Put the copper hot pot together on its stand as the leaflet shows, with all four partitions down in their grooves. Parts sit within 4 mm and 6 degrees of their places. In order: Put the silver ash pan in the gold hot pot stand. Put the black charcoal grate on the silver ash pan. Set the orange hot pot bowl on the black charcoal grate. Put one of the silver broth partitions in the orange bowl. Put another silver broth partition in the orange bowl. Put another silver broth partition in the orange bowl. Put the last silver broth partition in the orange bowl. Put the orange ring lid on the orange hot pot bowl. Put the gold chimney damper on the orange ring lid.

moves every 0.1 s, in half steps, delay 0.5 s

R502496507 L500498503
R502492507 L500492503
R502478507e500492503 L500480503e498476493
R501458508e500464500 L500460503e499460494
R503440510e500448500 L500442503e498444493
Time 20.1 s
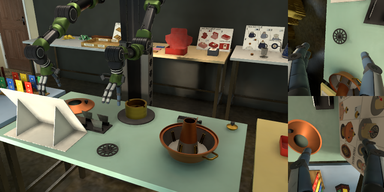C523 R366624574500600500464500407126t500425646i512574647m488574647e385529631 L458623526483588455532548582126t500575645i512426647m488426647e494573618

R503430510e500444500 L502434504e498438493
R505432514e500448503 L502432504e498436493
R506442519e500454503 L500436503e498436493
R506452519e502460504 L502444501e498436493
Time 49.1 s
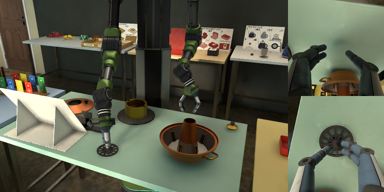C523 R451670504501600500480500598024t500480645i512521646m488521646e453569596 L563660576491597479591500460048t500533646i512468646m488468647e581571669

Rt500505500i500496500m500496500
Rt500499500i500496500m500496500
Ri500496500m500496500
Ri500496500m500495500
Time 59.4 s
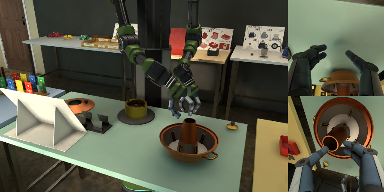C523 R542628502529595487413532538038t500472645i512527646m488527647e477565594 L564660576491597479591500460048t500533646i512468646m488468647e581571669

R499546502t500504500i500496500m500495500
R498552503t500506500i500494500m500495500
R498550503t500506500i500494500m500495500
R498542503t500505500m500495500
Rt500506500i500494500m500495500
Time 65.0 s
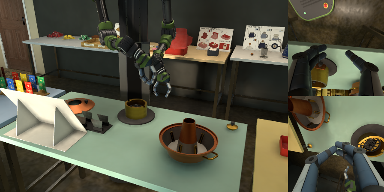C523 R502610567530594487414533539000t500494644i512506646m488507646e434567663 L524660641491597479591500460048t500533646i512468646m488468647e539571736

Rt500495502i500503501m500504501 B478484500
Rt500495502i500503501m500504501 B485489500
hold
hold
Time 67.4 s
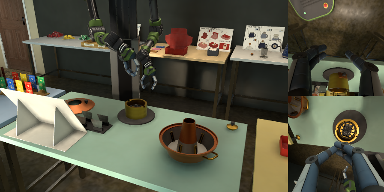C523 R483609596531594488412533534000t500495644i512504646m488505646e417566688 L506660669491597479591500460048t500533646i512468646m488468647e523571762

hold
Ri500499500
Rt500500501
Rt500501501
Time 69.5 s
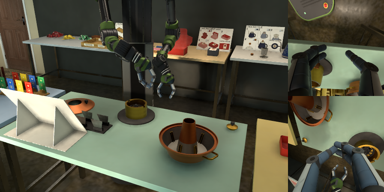C523 R509613550532594493408533520000t500495644i512504646m488505646e448565639 L538660622491597479591500459048t500533646i512468646m488468647e556571715

B536530499
B530524500
B523519500
B514512499
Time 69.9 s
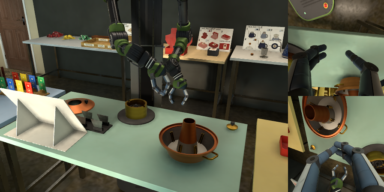C523 R525613527532594493408533521000t500495644i512504646m488505646e463565617 L554660600491597480591500458048t500533646i512468646m488468647e572571693

B506506499
hold
hold
hold
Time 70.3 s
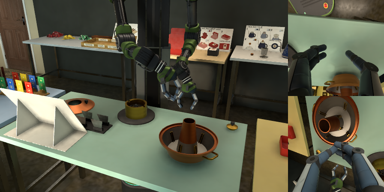C523 R533613514532594493408533521000t500495644i512504646m488505646e471566606 L563660587491597480591500458048t500533646i512468646m488468647e581571681

hold
hold
hold
hold
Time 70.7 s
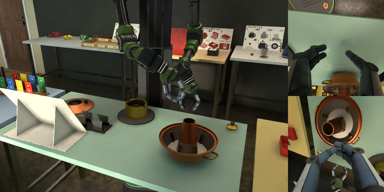C523 R534612512532594493408533521000t500495644i512504646m488505646e474566602 L564660585491597479591500458048t500533646i512468646m488468647e584571677

hold
hold
hold
hold
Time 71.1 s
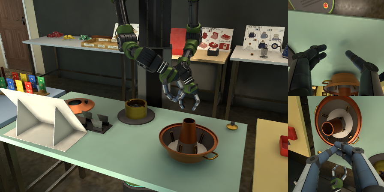C523 R535613512532594493408533521000t500495644i512504646m488505646e474565602 L564660584491597480591500458048t500533646i512468646m488468647e583572677

hold
R510512490500516500500
R521526481500536500500t500496500i500503500m500504500
R538548469500558500500t500485501i500514501m500514501
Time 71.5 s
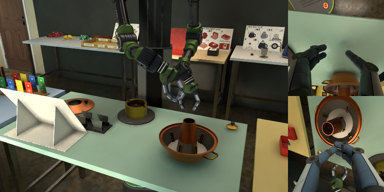C523 R535613512532594493408533521000t500495644i512504646m488505646e474565602 L564660584491597479591500458048t500533646i512468646m488468647e583571677

R546562462499570502500t500483501i500521500m500514500
R538568466497558500500t500480501i500520500m500519500
R524562478497538500500m500513500
R509544492t500493500i500507500
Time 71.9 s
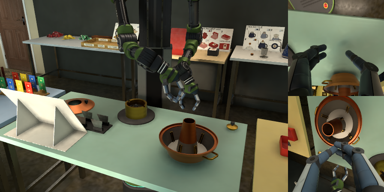C523 R536614510532594491410533528000t500495644i512504646m488505646e475565602 L564660584491597480591500458048t500533646i512468646m488468647e583571677

hold
hold
hold
hold
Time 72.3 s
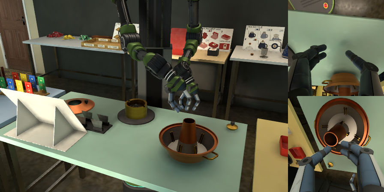C523 R542625505526595482423532555032t500474646i512524646m488523646e479564603 L564660584491597479591500458048t500533646i512468646m488468647e583571677

hold
R499512502t500505500i500495500m500495500
R500528500
R498546499498500499500t500505500
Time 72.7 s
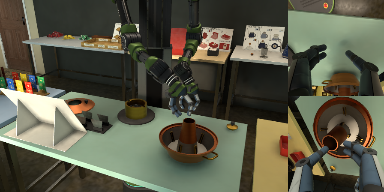C523 R542628504526595481425532557038t500472645i512527646m488527646e480564602 L564660584491597480591500458048t500533646i512468646m488468647e583571677

R500552500t500505500i500495500m500495500
R499550502t500505500i500495500m500495500
R498540503t500505500m500495500
R499524502t500505500i500495500m500495500
R498512503t500505500i500495500m500495500
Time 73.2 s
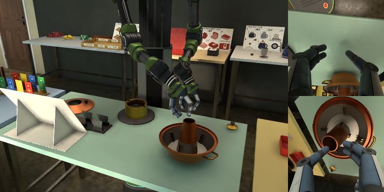C523 R542630504526595481424532557032t500475645i512524646m488524647e480564602 L564660584491597479591500458048t500533646i512468646m488468647e583571677

Rt500505500m500495500
Rt500505500i500495500m500495500
Rt500505500i500495500m500495500
Rt500505500i500495500m500495500
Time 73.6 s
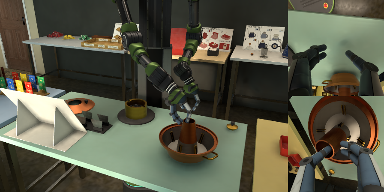C523 R543639504526594480425533557020t500482645i512518646m488518646e482561599 L564660584491597479591500458048t500533646i512468646m488468647e583571677

Rt500505500i500495500m500495500
Rt500501500i500495500m500495500
Ri500495500m500500499
Rt500506498i500497499m500496498
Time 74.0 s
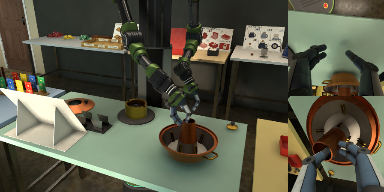C523 R543640504526594480425533557010t500487645i512514646m488513647e482561598 L564660584491597479591500458048t500533646i512468646m488468647e583571677

Rt500516492i500491495m500489495
Rt500523487i500485492m500483492
Rt500518490i500487493m500487494
hold
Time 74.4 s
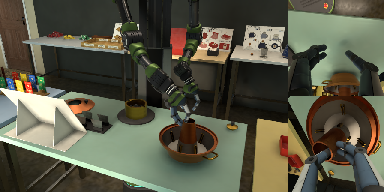C523 R542640504526594480425533557002t500490646i512508647m488509647e482561598 L564660584491597479591500458048t500533646i512468646m488468647e583571677

hold
hold
hold
hold
R499486502
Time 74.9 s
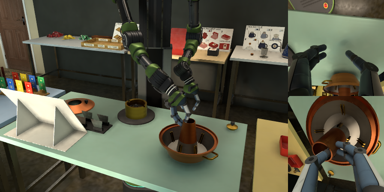C523 R543640504526595480424532557000t500492645i512508646m488508646e482561598 L564660584491597479591500458048t500533646i512468646m488468647e583571677

R499466502
R499438502t500519490i500486493m500486494
R499406502t500521488i500484492m500484493
R495388506t500523487i500483492m500482492
R489382514i500483492m500481491
R477398531501498498500i500487493m500486492
R463408550i500486493m500486492
R448426574502496501500t500515491
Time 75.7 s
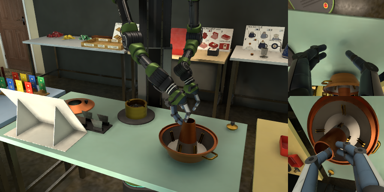C523 R543637504526595481424532557000t500492645i512507646m488508646e481562600 L564660584491597480591500458048t500533646i512468646m488468647e583571677

R434448596502494501500
R422468612502492501500
R418484621t500513492i500488494m500488494
R416494624500492500500t500507496i500493497m500493497
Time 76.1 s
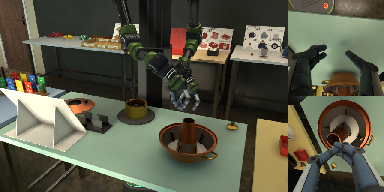C523 R542619505527594480425533556000t500500641i512503644m488503645e478566605 L564660585491597479591500458048t500533646i512468646m488468647e583571677

R416500624t500501499i500498499m500498499
R414502623502492501500t500495502i500503501m500503501
R416502624503492500500t500495502i500504501m500503501
R416502624503492500500i500503501
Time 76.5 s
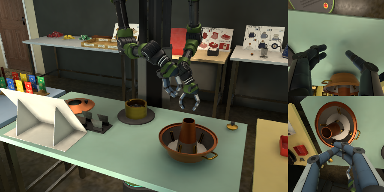C523 R532608518527594481423533555000t500500641i512503644m488503644e471573618 L564660584491597480591500458048t500533646i512468646m488468647e583571677

R416504624502492501500
R416502624502492501500
R419502624t500508496i500493497m500493497
R420502622502494501500t500517491i500486494m500486494
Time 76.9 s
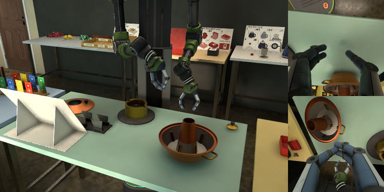C523 R518607538528594481421534552000t500498642i512504645m488504645e462579638 L564660584491597479591500458048t500533646i512468646m488468647e583571677

R421504621502494501500t500520488i500483491m500483491
R422506616502492501500t500513493i500490495m500489495
R424506613500492500500t500505498i500496498m500495498
R427508605t500498501i500501500m500501500
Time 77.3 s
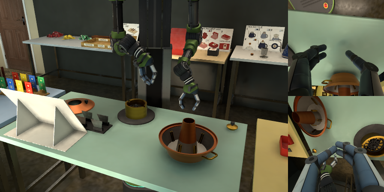C523 R505607558528594483419533548000t500494644i512507646m488506646e457579658 L564660584491597480591500458048t500533646i512468646m488468647e583571677

R432512602502494501500t500495502i500504501m500503501
R445518584m500503501
R463528560502496501500i500502501
R478530533m500501500
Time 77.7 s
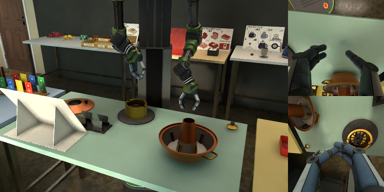C523 R490608580529594484417533545000t500500641i512503644m488503645e459574684 L564660584491597479591500458048t500533646i512468646m488468647e583571677

R489524514t500508497i500493498m500494497
Rt500516491i500486493m500486493
Rt500520488i500483491m500483491
Rt500512493i500489495m500489495
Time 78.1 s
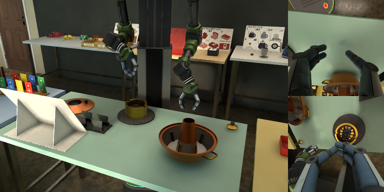C523 R480609594529594485416533543000t500496643i512507645m488506646e469569693 L564660585491597479591500458048t500533646i512468646m488468647e583571677

Rt500505498i500495498m500495498
Rt500498501i500501500m500500501
Rt500495502i500503501m500503501
Ri500503501m500503501
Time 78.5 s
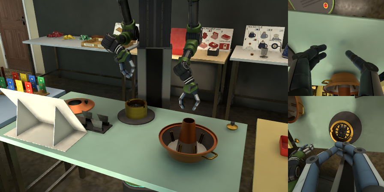C523 R477613598529594485416533542000t500498642i512505645m488504645e474567695 L564660585491597479591500458048t500533646i512468646m488468647e583571677

R501500498t500497501
Rt500498501
Rt500503499i500497499m500497499
Rt500512494i500490496m500490495
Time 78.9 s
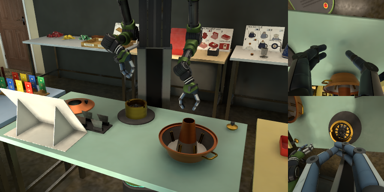C523 R477613598529595485416533542000t500498642i512505645m488504645e474567695 L564660585491597479591500458048t500533646i512468646m488468647e583571677

Rt500520488i500483492m500483491
Rt500516490i500486493m500486493
R502500497t500511494i500491495m500490495
R516502475t500501498i500499498m500499498
